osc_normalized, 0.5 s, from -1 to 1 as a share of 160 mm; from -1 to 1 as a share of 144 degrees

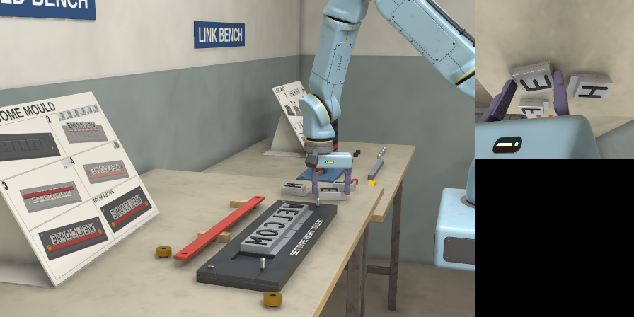R 466 -69 24, 0 0 -100, 96 28 0, 64. Camera 148 1358 383, 34 -92 -19, -94 -34 0

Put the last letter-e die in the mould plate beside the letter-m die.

[0.000, 0.000, 0.000, 0.000, 0.000, 0.000, -0.15]
